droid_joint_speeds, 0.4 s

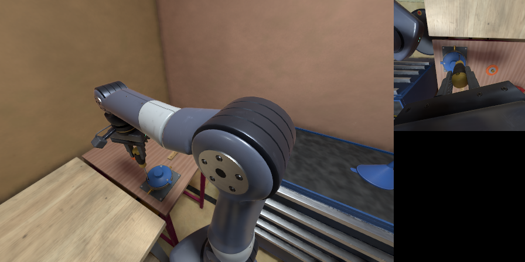R joints -29 13 79 0 87 -117, 403 188 231, 2 0 -100, 56 83 1, 31. Torso joints 476. Base. Camera 19 121 612, 71 -30 -64, -39 -92 0

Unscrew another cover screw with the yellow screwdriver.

[0.00, 0.00, 0.00, 0.00, 0.00, -0.86, 0.81, 0.000, 0.000, 0.000, 0.000]
